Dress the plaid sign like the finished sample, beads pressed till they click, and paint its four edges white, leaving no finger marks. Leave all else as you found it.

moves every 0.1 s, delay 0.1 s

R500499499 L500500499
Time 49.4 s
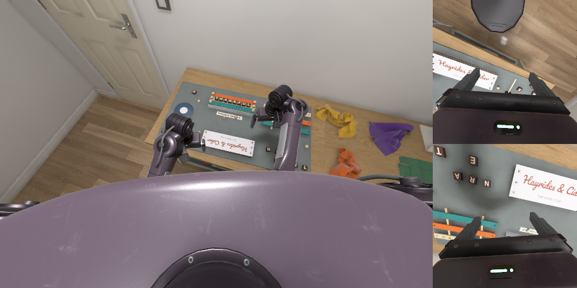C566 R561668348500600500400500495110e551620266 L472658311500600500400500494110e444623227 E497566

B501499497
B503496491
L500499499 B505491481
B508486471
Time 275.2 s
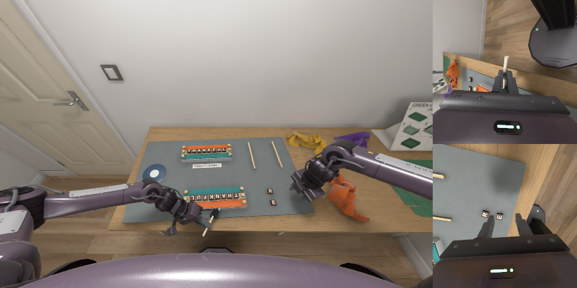C550 R587662312500600500532500405046e628562259 L492678285569567472430571495007e390588273 E501550

L472500497
L472500497
L472499497
L472499498
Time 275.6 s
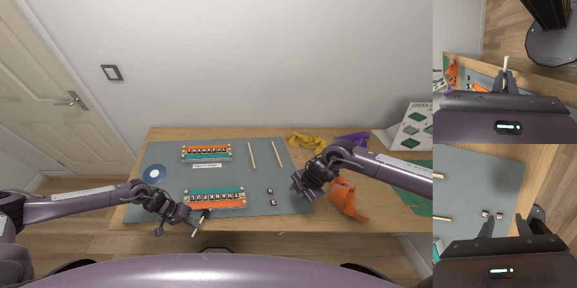C550 R587662312500600500532500405046e628562259 L480678285569567473430571495007e385584269 E501550

L472500498
L472500498
L472500497
L473499497
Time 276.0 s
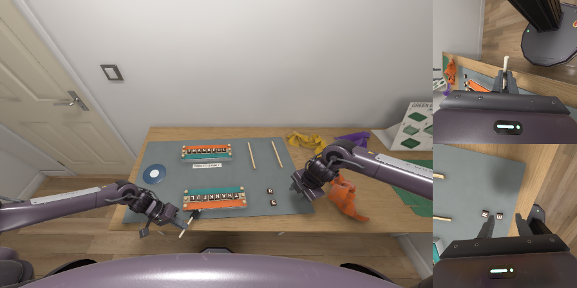C550 R587662312500600500532500405046e628562259 L468678284569567473430571495007e381580264 E501550

L472499497e493488494
L472500498
L473500498
L474500497
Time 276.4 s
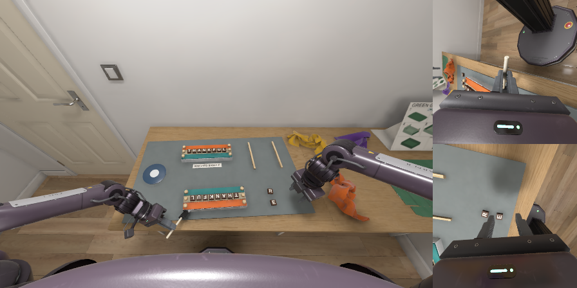C550 R587662312500600500532500405046e628562259 L456678283569567473430571495007e377575261 E501550

L481500497
L490500496
L497499489
L500498483
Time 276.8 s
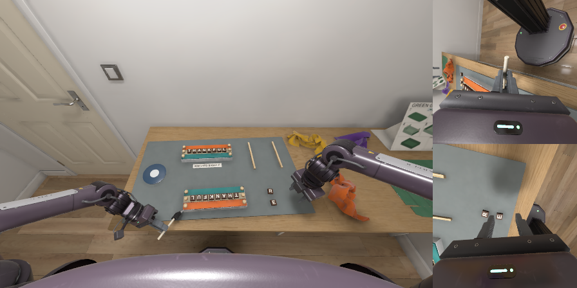C550 R587662312500600500532500405046e628562259 L449678282569567473430571495007e376572258 E501550

L500492487
L501485496501500501500
L507477503502501503500
L515472507504502505500
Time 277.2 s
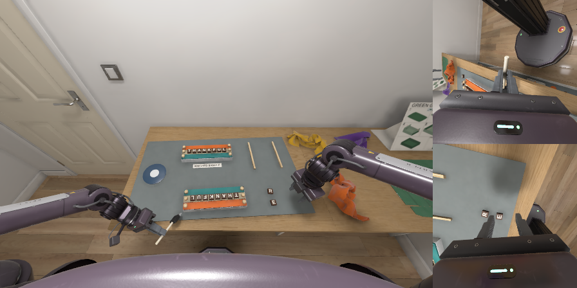C550 R587662312500600500532500405046e628562259 L449674278568568473429570496007e374569254 E501550

L528475514507503510500
L539482520510504515500
L546492523511506518500e518516543
L547500524511506519500
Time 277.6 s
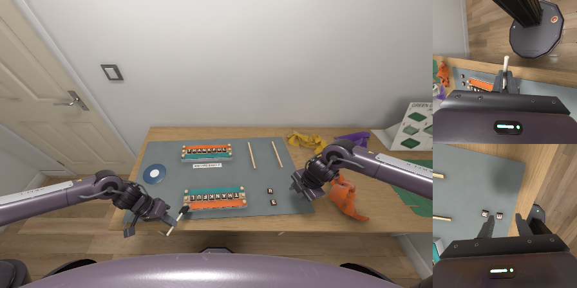C550 R587662312500600500532500405046e628562259 L463664285554582479418556508007e375568257 E501550

L547504525511506520500
L546504524511506520500
L545503524510507519500
L544502523510507519500e579507558
